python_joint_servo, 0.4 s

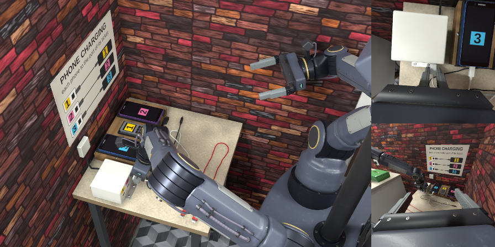R joints 59 -44 10 139 72 79 66, 306 -196 1182, 80 54 -25, 57 -82 7, 110. L joints -1 49 23 92 -63 51 69, 557 91 891, 29 6 -96, 19 -98 0, 16. Torso joints 505. Camera 46 719 1997, 33 -60 -73, -88 -48 0
right.servo_j([1.027, -0.765, 0.167, 2.434, 1.260, 1.376, 1.157])
right.gripper.move(0.110)
left.servo_j([-0.024, 0.848, 0.404, 1.599, -1.093, 0.888, 1.209])
left.gripper.move(0.016)
torso.move(0.505)

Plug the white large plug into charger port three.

right.servo_j([1.027, -0.764, 0.170, 2.433, 1.261, 1.375, 1.157])
left.servo_j([-0.019, 0.854, 0.396, 1.584, -1.105, 0.870, 1.204])
left.gripper.move(0.000)
